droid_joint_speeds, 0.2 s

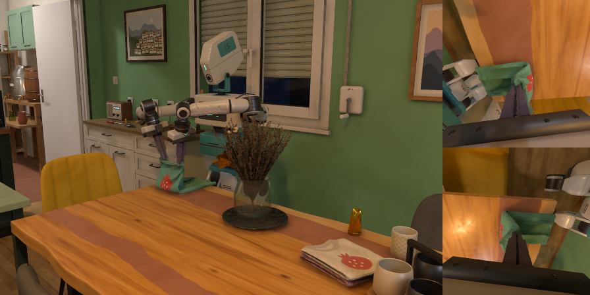R joints 86 19 -74 80 -83 91 -21, 486 -1 910, -10 30 -95, -99 10 14, 3. L joints 107 32 -107 79 -56 81 -53, 498 127 911, -16 -27 -95, 98 -10 -14, 3. Torso joints 277. Base. Camera 1720 1464 1342, -73 -65 -20, -66 75 0

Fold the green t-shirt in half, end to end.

[0.00, 0.01, 0.00, 0.01, 0.00, 0.00, 0.01, 0.97, 0.01, 0.01, 0.00, 0.02, 0.00, 0.00, 0.01, 0.96, 0.000, -0.045, 0.000, 0.00]
